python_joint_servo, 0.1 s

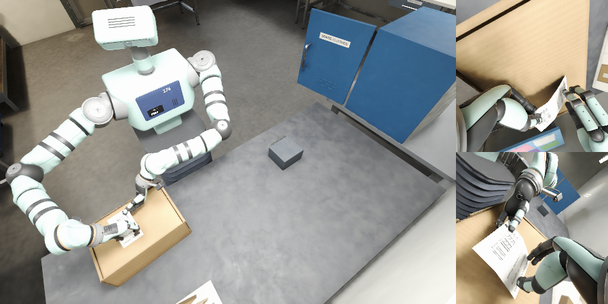R joints 51 80 -47 89 -83 87 83, 458 -341 160, 1 0 -100, 7 100 0, 33, tips 13 16 104, 18 62 105, 4 62 105. L joints 75 -1 -71 83 -149 50 29, 384 -318 175, 38 -92 2, 18 10 98, 0, tips 13 -34 104, 17 -42 106, 3 -41 105. Torso joints 295. Base. Camera 884 -138 925, -54 28 -79, 54 84 -7
right.servo_j([0.893, 1.390, -0.819, 1.560, -1.447, 1.515, 1.443])
right.gripper.move(0.033)
right.move_thumb(0.013, 0.016, 0.104)
right.move_index(0.018, 0.062, 0.105)
right.move_middle(0.004, 0.062, 0.105)
left.servo_j([1.314, -0.019, -1.237, 1.440, -2.609, 0.864, 0.507])
left.gripper.move(0.000)
left.move_thumb(0.013, -0.034, 0.104)
left.move_index(0.017, -0.042, 0.106)
left.move_middle(0.003, -0.041, 0.105)
torso.move(0.295)
base.move(0.000, 0.000, 0.000)

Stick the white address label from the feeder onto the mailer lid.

right.servo_j([0.881, 1.392, -0.818, 1.566, -1.444, 1.504, 1.443])
left.servo_j([1.316, -0.017, -1.235, 1.445, -2.609, 0.868, 0.508])
left.move_thumb(0.013, -0.036, 0.103)
left.move_index(0.017, -0.042, 0.105)
